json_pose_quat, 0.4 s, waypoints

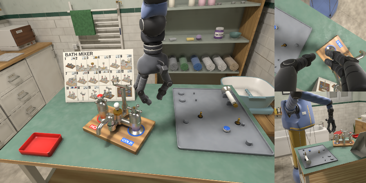R 672 -94 204, 0 0 -100, 10 99 0, 28, tips 0 -26 176, 15 24 178, -15 25 178. Base. Camera 227 146 552, 78 -31 -54, -40 -91 -6
{"arm": {"position": [0.672, -0.094, 0.204], "rotation": [0.001, -0.051, -0.999, 0.001], "gripper": 0.028, "thumb": [0.000, -0.026, 0.176], "index": [0.015, 0.024, 0.178], "middle": [-0.015, 0.025, 0.178]}, "base": [0.000, 0.000, 0.000]}

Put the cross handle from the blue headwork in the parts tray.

{"arm": {"position": [0.704, -0.023, 0.200], "rotation": [-0.003, -0.074, -0.997, -0.001]}, "base": [0.000, 0.000, 0.001]}
